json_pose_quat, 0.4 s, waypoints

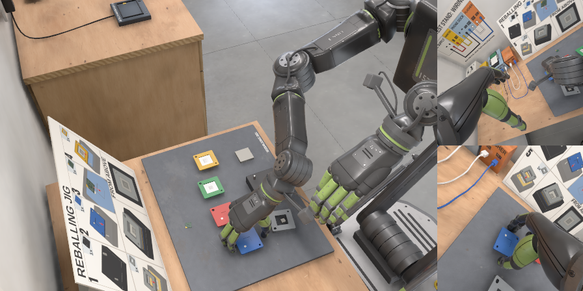R 602 33 24, 0 0 -100, 100 -6 0, 67, tips 15 6 124, 24 88 125, 6 88 125, -10 40 66, -21 39 60. L 483 164 286, 0 0 -100, -100 0 0, 96, tips 15 12 123, 21 -106 124, 4 -106 125, -13 -107 122, -28 -104 102. Camera 873 519 960, -26 -62 -74, -91 42 -3
{"right": {"position": [0.602, 0.033, 0.024], "rotation": [0.001, 0.728, 0.685, 0.001], "gripper": 0.067, "thumb": [0.015, 0.006, 0.124], "index": [0.024, 0.088, 0.125], "middle": [0.006, 0.088, 0.125], "ring": [-0.010, 0.040, 0.066], "little": [-0.021, 0.039, 0.060]}, "left": {"position": [0.483, 0.164, 0.286], "rotation": [0.002, 0.707, -0.707, 0.000], "gripper": 0.096, "thumb": [0.015, 0.012, 0.123], "index": [0.021, -0.106, 0.124], "middle": [0.004, -0.106, 0.125], "ring": [-0.013, -0.107, 0.122], "little": [-0.028, -0.104, 0.102]}}

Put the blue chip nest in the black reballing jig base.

{"right": {"rotation": [0.005, 0.727, 0.686, -0.001], "gripper": 0.060, "thumb": [0.015, 0.008, 0.124], "index": [0.023, 0.087, 0.125]}, "left": {"position": [0.483, 0.163, 0.286], "rotation": [0.001, 0.707, -0.707, 0.000]}}
